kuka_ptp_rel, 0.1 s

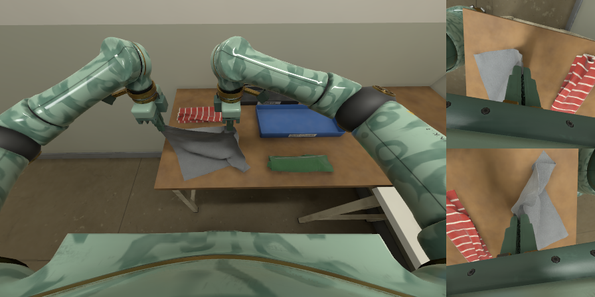R joints 82 13 -76 92 121 -128 30, 465 -21 166, -1 -2 -100, -100 -1 1, 3. L joints 70 41 -60 108 125 -136 21, 462 205 166, -1 0 -100, 100 1 -1, 2. Torso joints 324. Base. Head 0 58. Camera 141 0 545, 53 0 -85, 0 -100 0

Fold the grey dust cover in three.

R: PTP_REL {A1 -0.51, A2 -0.40, A3 0.20, A4 -1.06, A5 -0.89, A6 0.23, A7 -0.95}
R: GRIP(3.1)
L: PTP_REL {A1 -0.59, A2 -0.39, A3 0.36, A4 -0.91, A5 -0.96, A6 0.22, A7 -1.00}
L: GRIP(0.9)
